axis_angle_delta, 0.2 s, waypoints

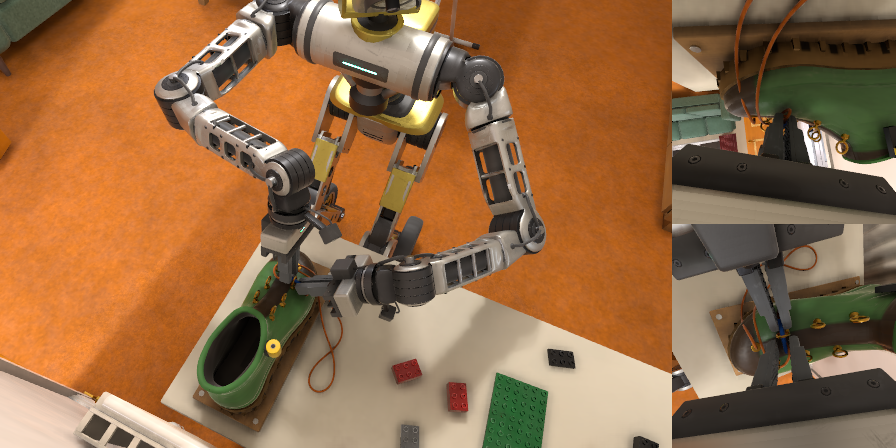R 506 48 124, 34 12 -93, 94 2 34, 16. L 512 83 108, 20 -84 -50, 94 2 34, 5. Base. Camera 793 255 862, -48 -20 -85, -43 90 3

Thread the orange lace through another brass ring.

right position: 0.0 0.0 0.0; rotation: -0.69 0.17 -0.70 0.7; gripper: 0.0
left position: 0.0 0.0 -0.1; gripper: 0.1
base: 0.0 0.0 0.0
